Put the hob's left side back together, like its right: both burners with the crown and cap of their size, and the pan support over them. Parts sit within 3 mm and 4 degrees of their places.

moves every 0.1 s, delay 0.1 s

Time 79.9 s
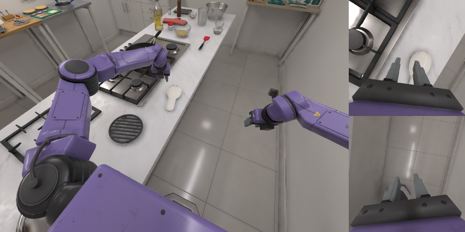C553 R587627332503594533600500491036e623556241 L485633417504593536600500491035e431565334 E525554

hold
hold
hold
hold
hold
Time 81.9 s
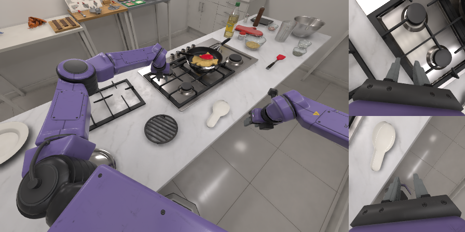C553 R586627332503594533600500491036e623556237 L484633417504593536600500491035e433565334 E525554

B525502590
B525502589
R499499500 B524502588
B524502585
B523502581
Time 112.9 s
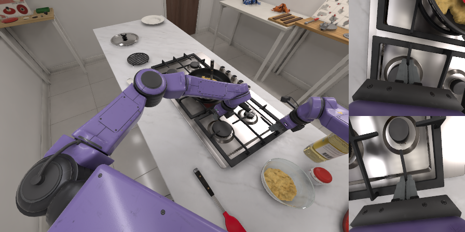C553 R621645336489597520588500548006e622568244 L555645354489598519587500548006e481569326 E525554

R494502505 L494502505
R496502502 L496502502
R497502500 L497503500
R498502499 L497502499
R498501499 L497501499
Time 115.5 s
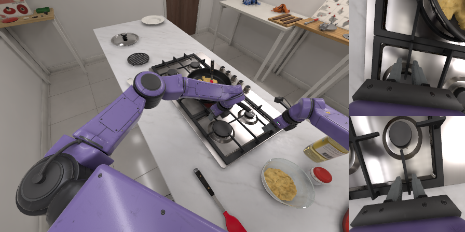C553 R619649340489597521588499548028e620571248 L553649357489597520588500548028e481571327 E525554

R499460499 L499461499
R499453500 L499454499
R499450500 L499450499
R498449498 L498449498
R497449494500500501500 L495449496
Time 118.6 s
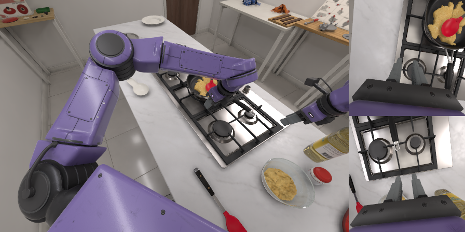C553 R612610325486595527588500548028e627555227 L540611347485595528588500548028e466544328 E525554

done
